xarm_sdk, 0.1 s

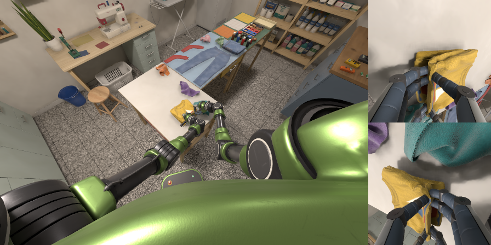R 614 -255 896, 30 33 -90, -74 -51 -44, 0, tips 0 -8 145, 12 7 145, -12 7 147. L 556 -150 896, 44 9 -90, 81 39 43, 1, tips 0 11 144, 12 -8 146, -12 -6 147. Base. Head -14 63. Camera 95 -18 1791, 44 -11 -89, -25 -97 0
right.set_servo_cartesian([613.8, -254.5, 896.3, -154.0, 5.0, -53.0])
right.set_gripper_position(0)
right.move_thumb(0.0, -8.1, 144.6)
right.move_index(11.5, 7.5, 145.2)
right.move_middle(-11.5, 6.5, 147.3)
left.set_servo_cartesian([556.2, -150.2, 895.8, 154.2, 5.8, 113.1])
left.set_gripper_position(6)
left.move_thumb(0.0, 10.9, 144.1)
left.move_index(11.5, -8.0, 146.2)
left.move_middle(-11.5, -6.3, 146.8)
base.move(0.0, 0.0, 0.0)
head.move(-14.4, 63.0)

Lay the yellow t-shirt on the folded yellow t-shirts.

right.set_servo_cartesian([610.5, -257.3, 889.3, -152.3, 4.5, -53.3])
right.move_thumb(0.0, 16.9, 129.9)
right.move_index(11.5, -10.1, 136.6)
right.move_middle(-11.5, -16.8, 134.6)
left.set_servo_cartesian([552.3, -152.1, 889.6, 152.4, 5.8, 112.4])
left.set_gripper_position(0)
left.move_thumb(0.0, -13.5, 130.6)
left.move_index(11.5, 11.7, 136.2)
left.move_middle(-11.5, 15.8, 134.6)
base.move(0.0, 0.2, 0.0)
